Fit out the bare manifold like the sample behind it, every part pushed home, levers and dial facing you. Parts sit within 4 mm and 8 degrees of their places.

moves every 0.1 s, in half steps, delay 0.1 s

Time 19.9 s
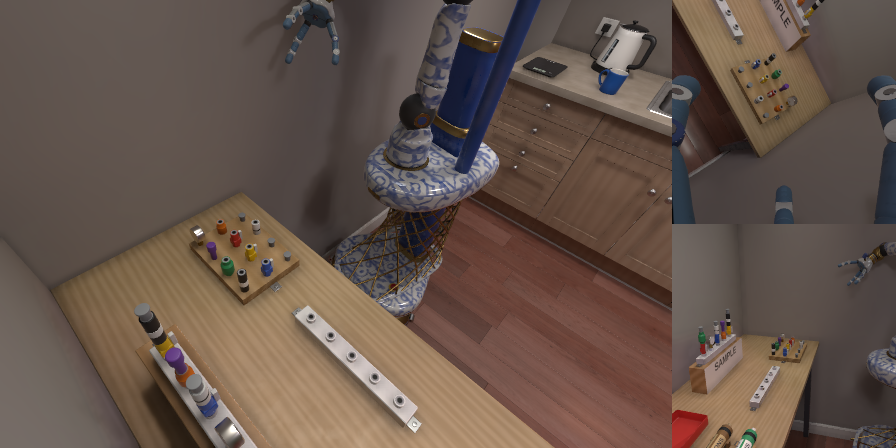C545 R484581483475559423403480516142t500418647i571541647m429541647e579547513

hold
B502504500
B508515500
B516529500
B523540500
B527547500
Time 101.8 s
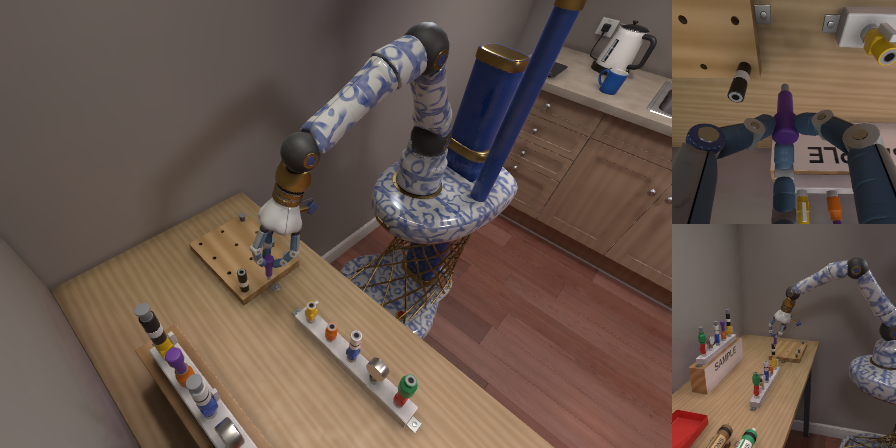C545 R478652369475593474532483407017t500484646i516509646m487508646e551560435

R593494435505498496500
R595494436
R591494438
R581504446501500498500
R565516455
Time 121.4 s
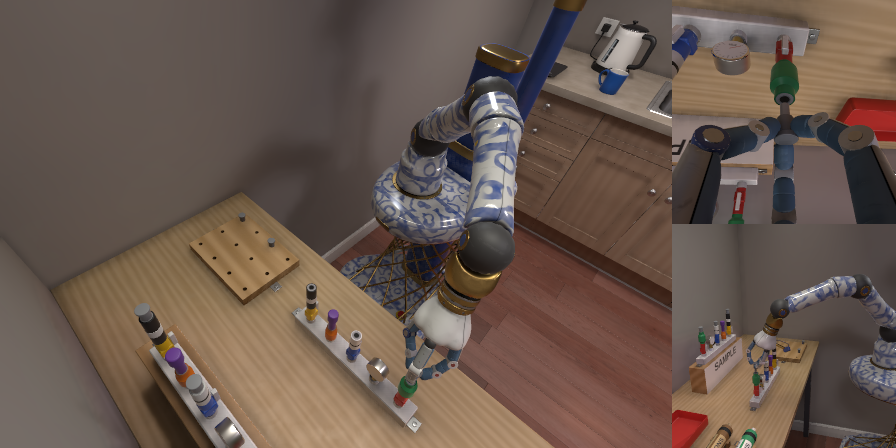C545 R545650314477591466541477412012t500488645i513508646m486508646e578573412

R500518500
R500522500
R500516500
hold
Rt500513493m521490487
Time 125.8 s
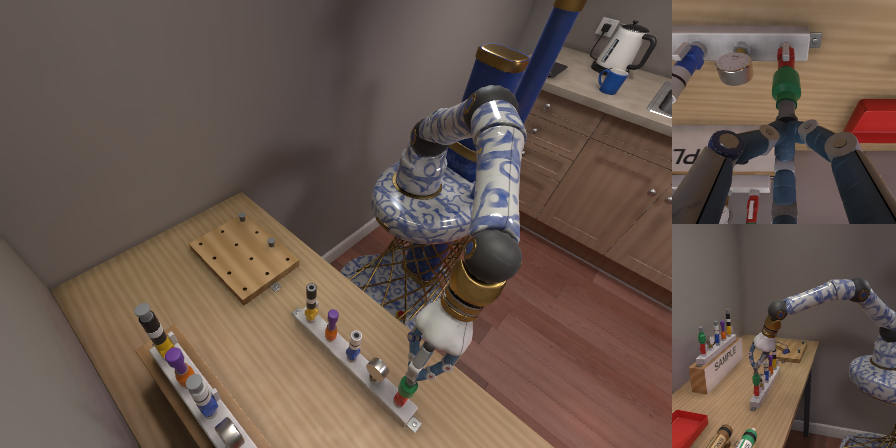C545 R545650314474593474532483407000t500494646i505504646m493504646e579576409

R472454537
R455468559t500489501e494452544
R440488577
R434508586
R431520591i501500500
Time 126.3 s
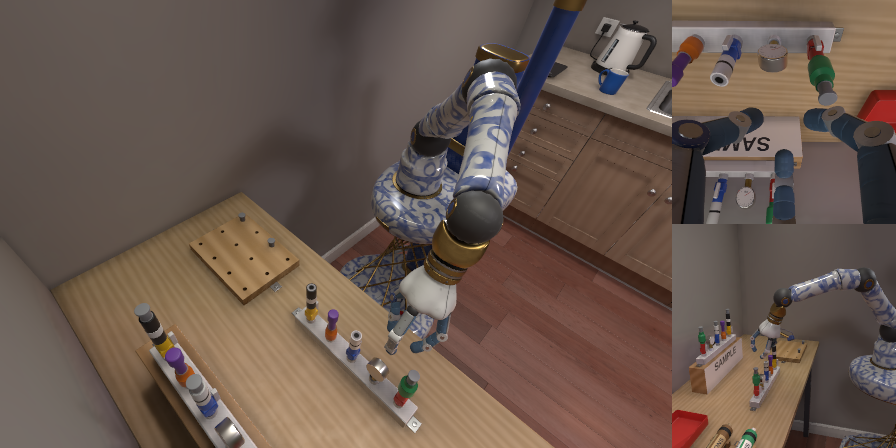C545 R535642327474593473532482407041t500471647i524514647m475515647e575564421

R431522591502502501500
R431520591
R431522591499500502500
R431522591
R431520591
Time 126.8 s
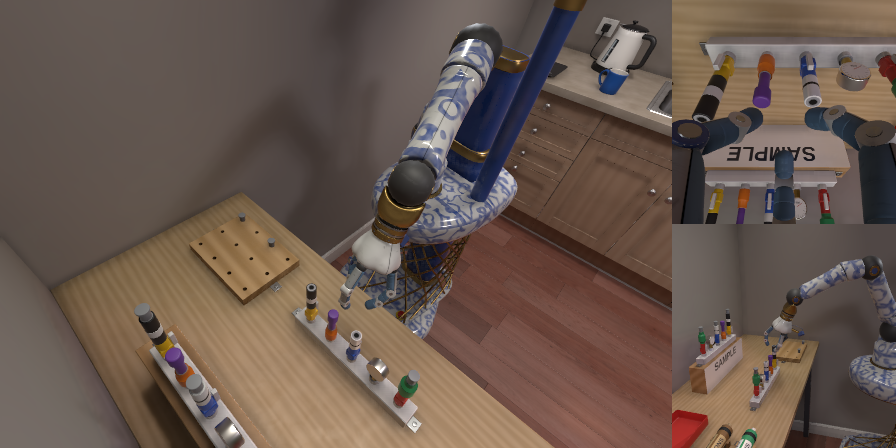C545 R516648351473592472532481407041t500471647i525514647m475515647e569556435

R432520589
R431522591502502501500
R432528589
R433536587
R432540585500500500500
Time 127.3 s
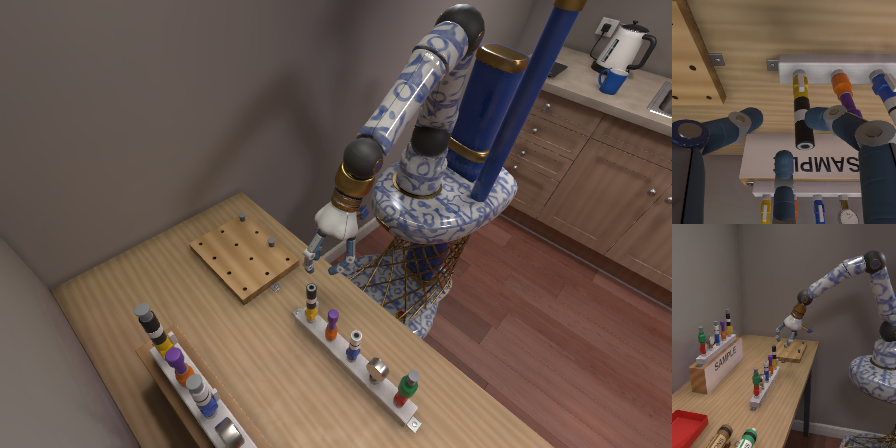C545 R498654375473592473531481407041t500471647i525514647m475515647e561553444

R432542585499500502500
R434540586
R434540586
R434540586e451510515
R434540586
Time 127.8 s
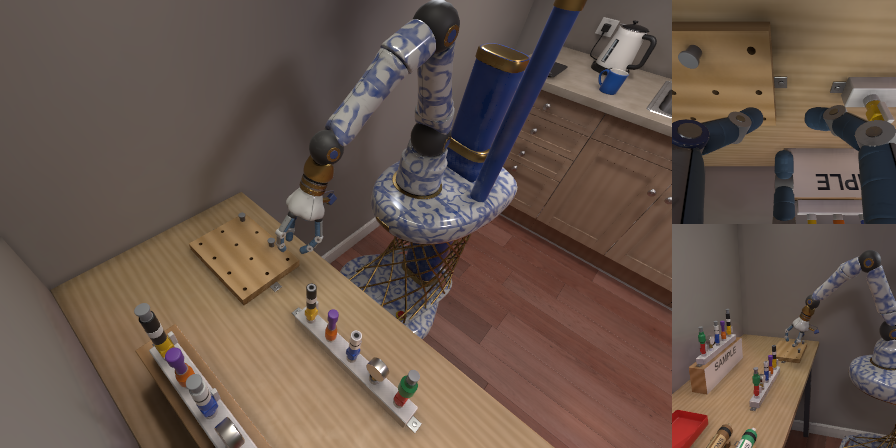C545 R483664395473592472531481407041t500471647i525514647m475515647e551554449

R439540579
R447540570
R465538544
R484534520
R495520507
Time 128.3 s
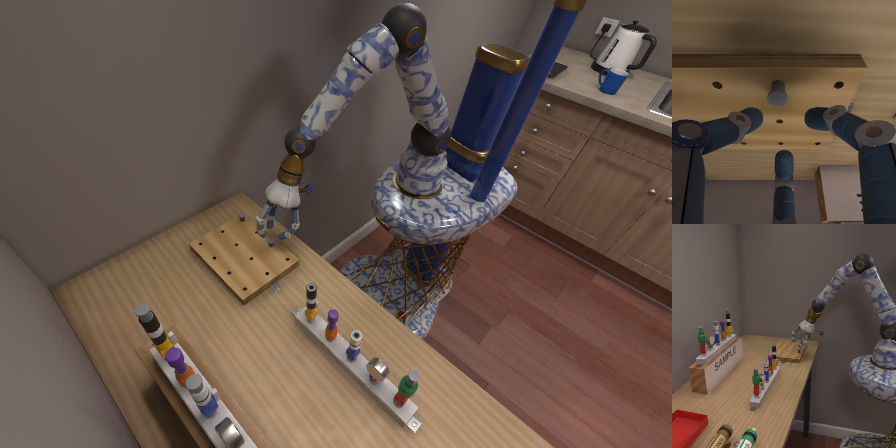C545 R468676414473592472531481407042t500471647i525514647m475515647e536559454

hold
hold
hold
R500500500
hold
R500506500t500505500i496498500m505497500
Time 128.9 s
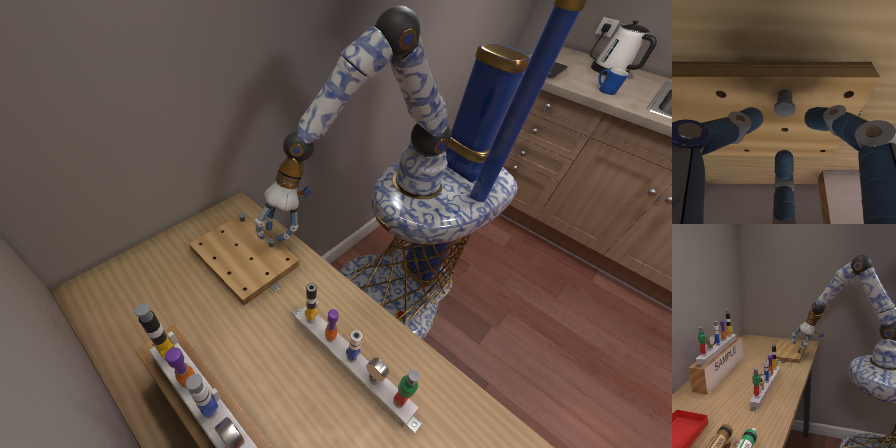C545 R468677415473592472531481407042t500471647i525514647m475515647e535559454

R500518500
R500526500t500505500i496498500
R500528500t500505500i496497500m505497500
R500524500t500505500i496497500m505497500
R500518500t500505500i496497500m505497500
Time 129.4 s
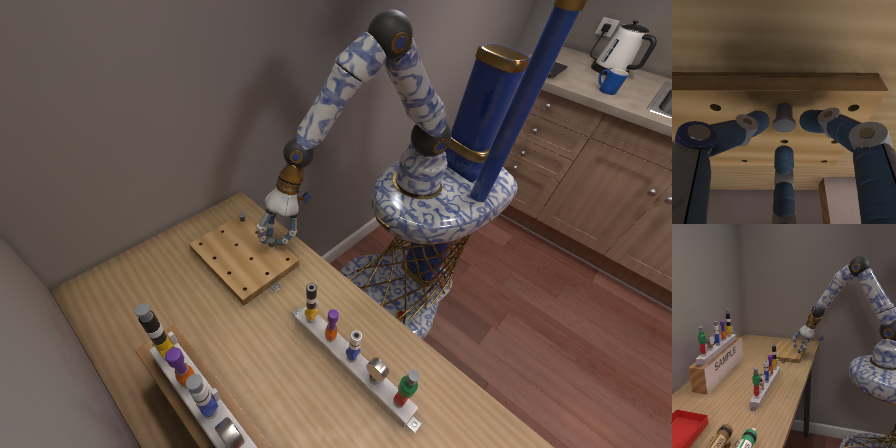C545 R468683415473592472531481407029t500478647i520512647m480511647e532561454

R500510500t500505500i495498500m505497500
R500506500t500505500i495498500m505497500
Rt500505500i495498500m505497500
Rt500505500i495497500m503498500
Rt500503498i496497497m505497497
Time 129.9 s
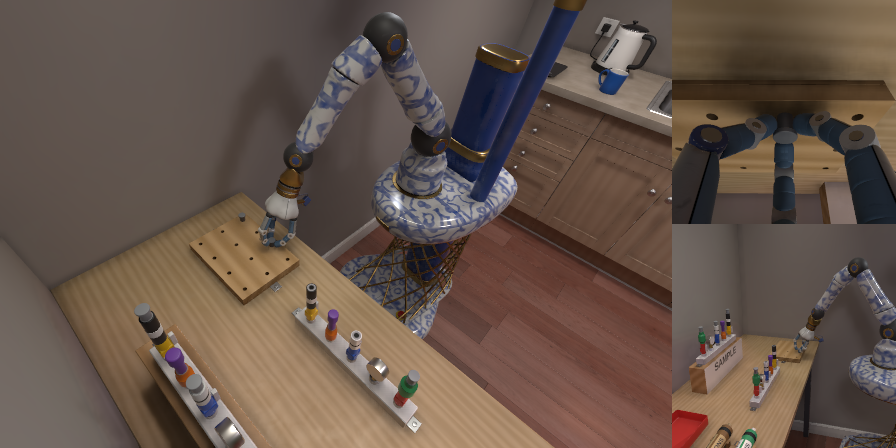C545 R468685415473592472531481407016t500485647i515509647m486508648e530562455

Rt500509495i487492492m513492492
Rt500511493i484491490m517490489
R500488500i485492491m515492491
R500468500
R506446495i486490492
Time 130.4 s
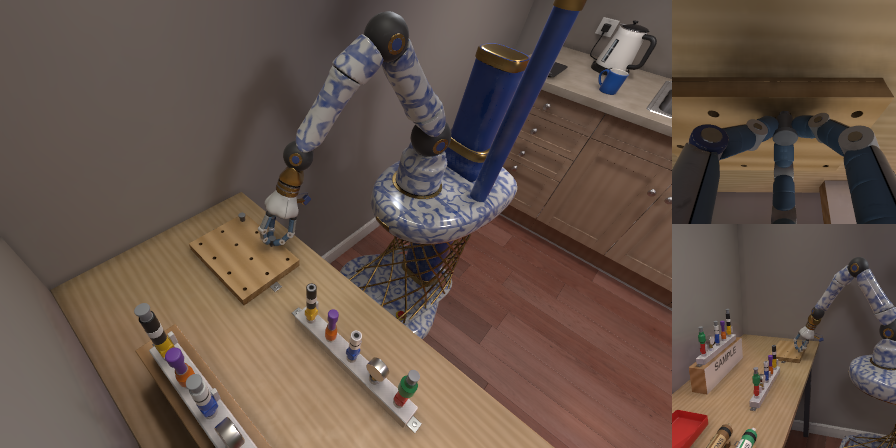C545 R468682415473592472531481407012t500486646i513508646m489507646e532561455

R512430482t500511495
R525430464i486490491
R540442442t500512494i484489490m515492491
R551454426500498500500t500514492i482488488m517490489
R555458419
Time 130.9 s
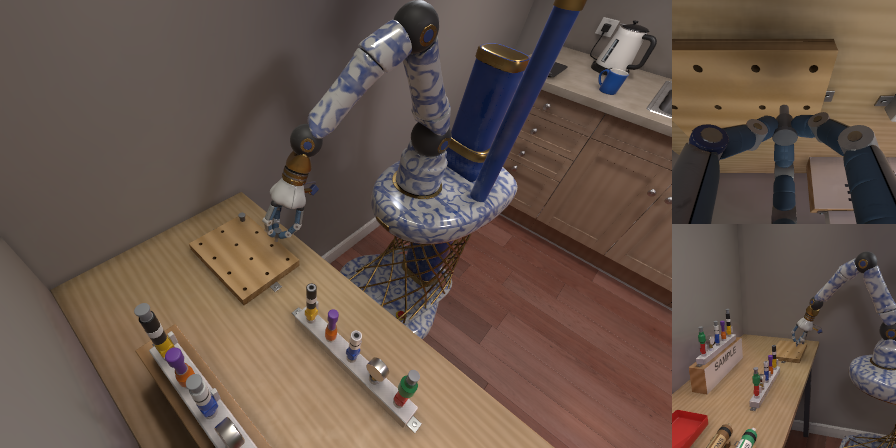C545 R476666403473592472532481407011t500486646i513508646m489506645e547555451

R555458419500496500500t500515492
R555458419501496498500i481488487
R555458419501496498500e542496478
R556458417500496500500
R556458417500494500500
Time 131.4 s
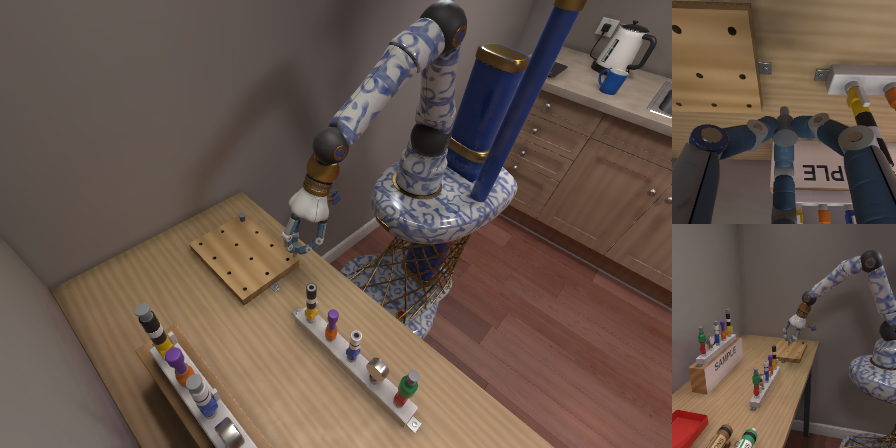C545 R490655382474592472535482408011t500487645i512508646m489506645e558553445

R554456421t500512494i485488490m514492492
R555460419501496498500t500510495i488489492m512494494
R556468417501494498500
R558478416
R559490414500496500500
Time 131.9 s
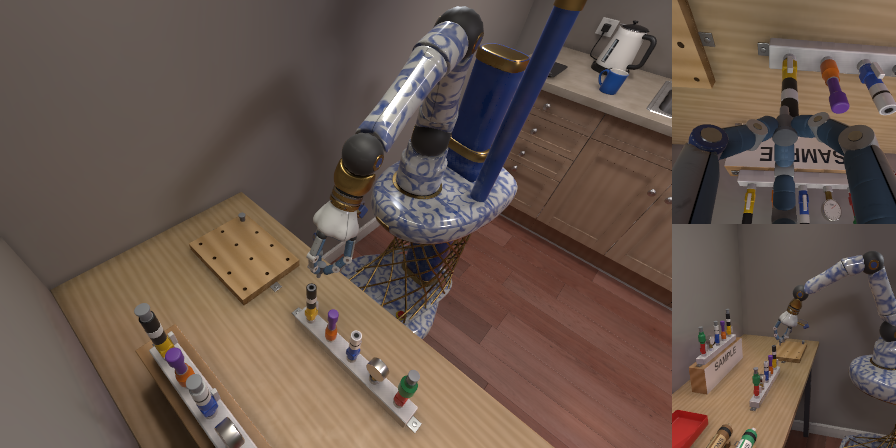C545 R505646360475593472538483409011t500486646i513508646m490507646e564555439

R560496412500496500500
R560500413498496499500e521526449
R555506419
R546516432
R532524454t500512494i486489491m512492493
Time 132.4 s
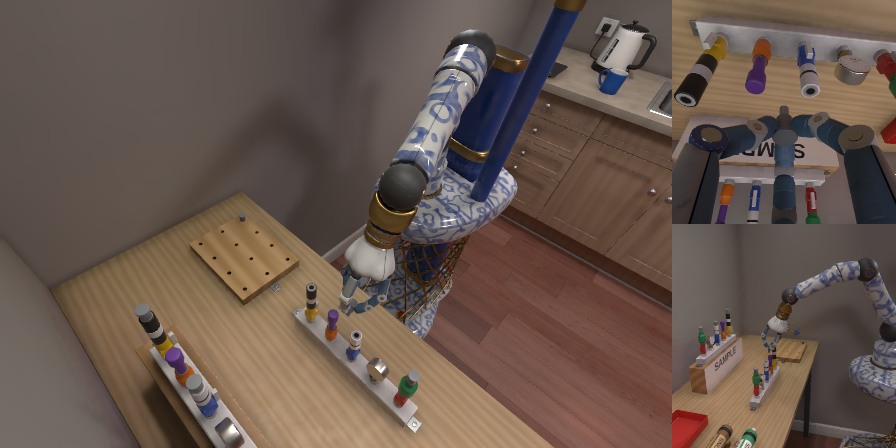C545 R519647339476593471540483410011t500486646i513508646m490507646e568561426

R517528475500498500500t500511495i487489492m511493494
R507522490
R501512498
hold
hold
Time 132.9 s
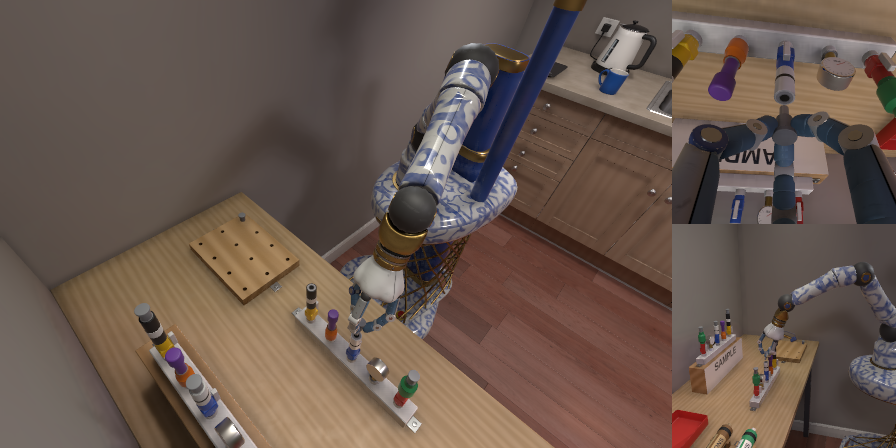C545 R522652335476593471541483410011t500486646i514507646m490506646e569564422

hold
R498500499503500495500
R498500499510500490500
R496500499513500487500
R496500499513500487500
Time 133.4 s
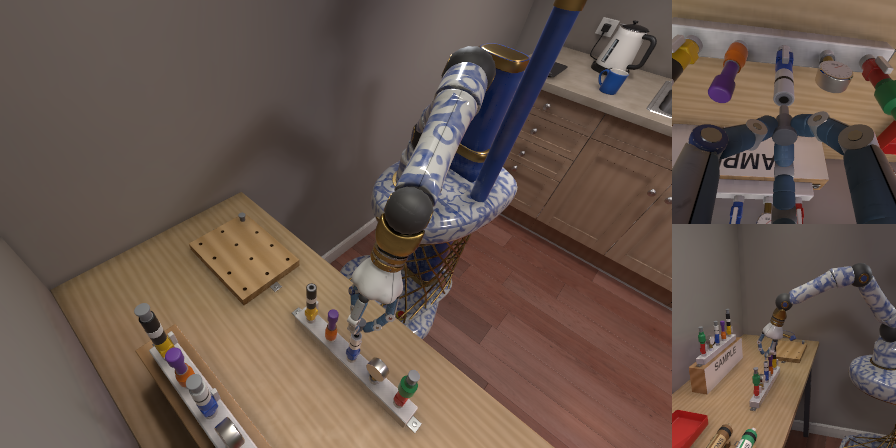C545 R522652335482595477540485410011t500486646i514507646m490506646e566566420

R497500498510500490500
R497500498507500493500
hold
hold
hold
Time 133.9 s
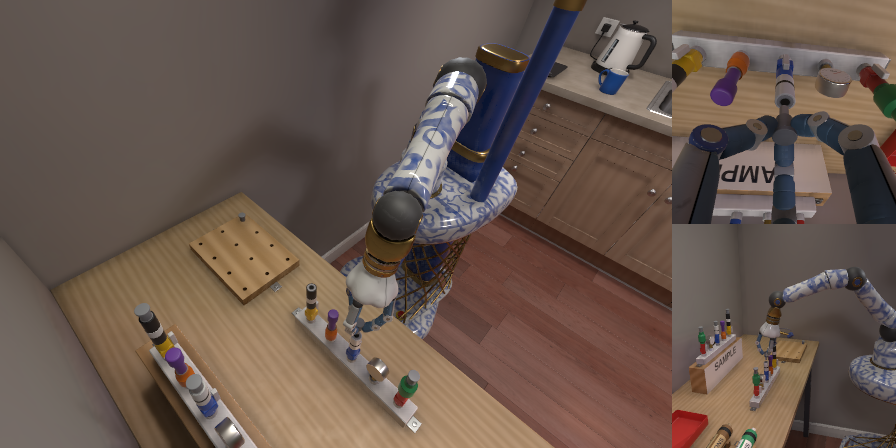C545 R521652335487597482539488409011t500486646i514507646m490506646e563569417

R500504500
R499508497
R499512497t501512494m510493494
R498516499
R499520502
R500522500
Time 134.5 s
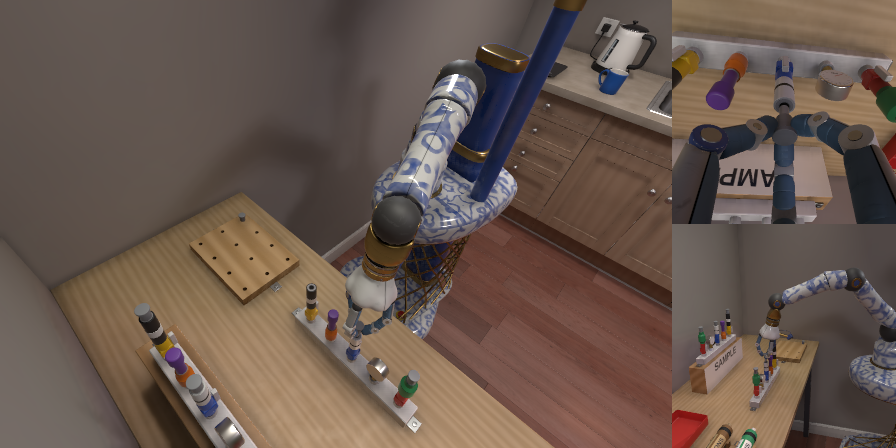C545 R521655335487598482539489409011t500486646i514507646m489506646e563570417

R500516500
Rt501513493i485488490m512492493
Rt501515492i483486488m514491491
Rt501516491i481485486m516490489
Rt501512494i485489491m512492493
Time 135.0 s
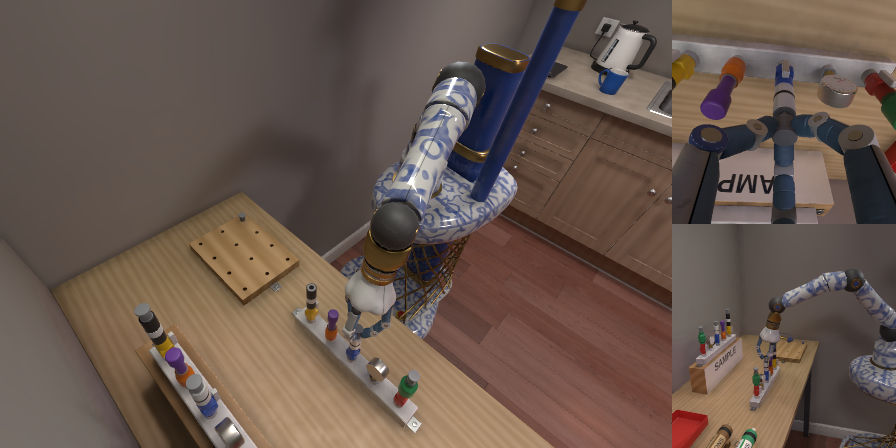C545 R521658335487597482539488409011t500486646i513507645m490506646e563570416

R498500499t500504498i495496497m504497498
R498498499t500499500i501500500m499500500
Rt500499500i501501500m499501500
R500494500t500498500i501501500m498501500
R500480500t500498500i502501500m498501500
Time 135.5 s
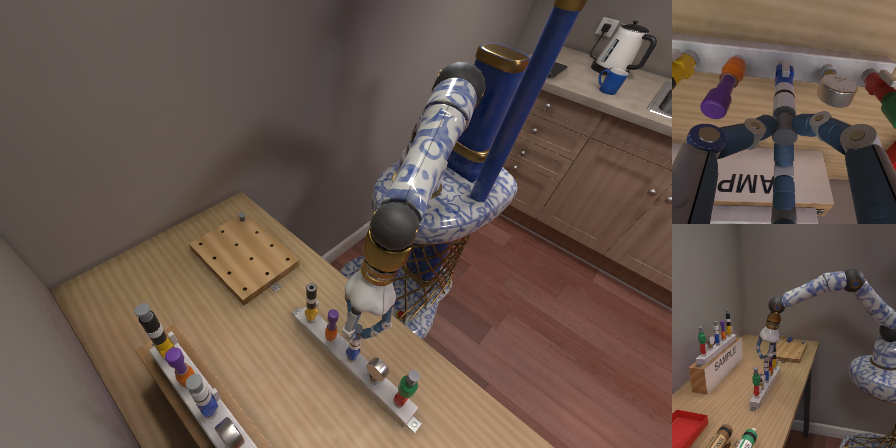C545 R521657335487598482539488409015t500484646i515509646m488507646e563570416

R500466500t500494500i505503500m493504500
R501460503t500491500i508505500m491505500
R502466504i507504500
R502482504t500496500i503502500
Rt500499500
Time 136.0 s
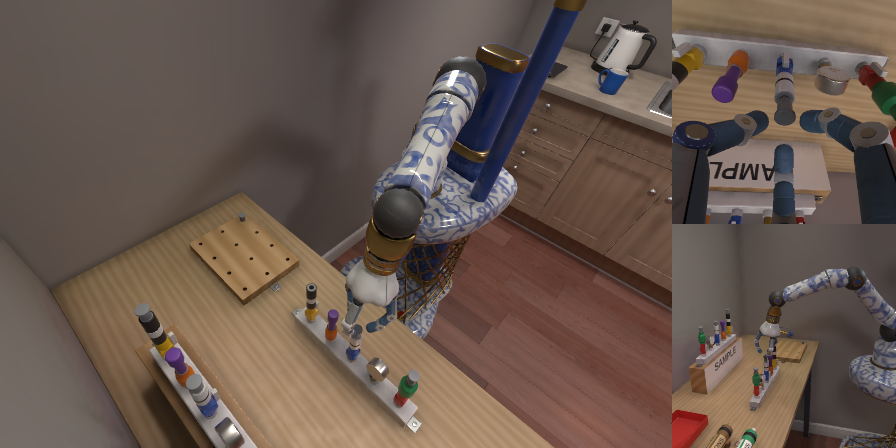C545 R521650335487597482539488409034t500474646i523513646m480512646e563568418

hold
hold
R500500500498502503500t500504500i497498500m503498500
R502502501495506504500
R502502501494506505500t500504500i497498500
R500502500493506507500t500504500i497498500m504498500
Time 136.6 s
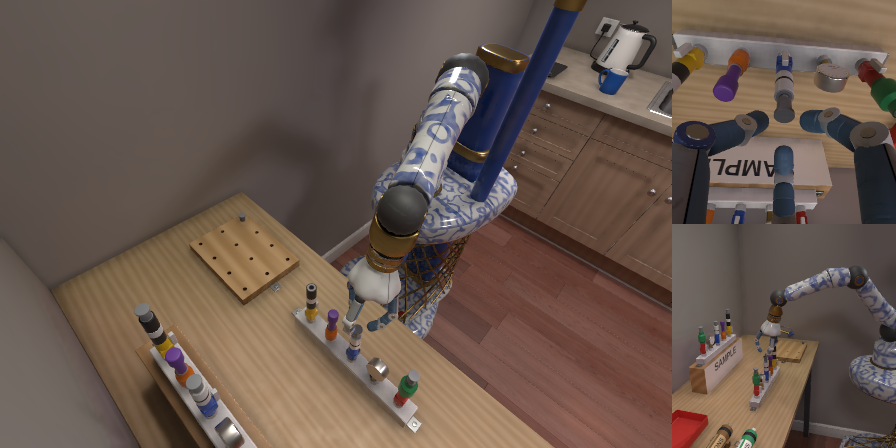C545 R522650335485597480537487408029t500477646i520512646m481511646e564567419

R500502500494506508500t500504500i497498500
R502502501494506508500t500504500i497498500m504498500
R502502501494506505500t500504500i497498500m504498500
R502502501494506505500t500504500i497498500
R499502502494506505500t500504500i496498500m504498500
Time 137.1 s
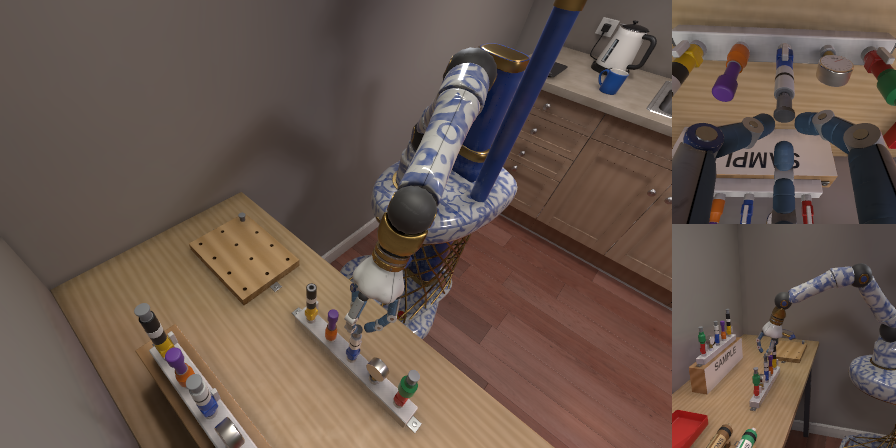C545 R521650335477594475533484407018t500484646i516509646m486508646e568565421

R502502501497504505500t500504500m504498500
R500502500498502503500t500504500i496498500m504498500
R500504500t500504500i496498500m504498500
R500508500t500504500m504498500
R500512500t500504500i496498500m504498500
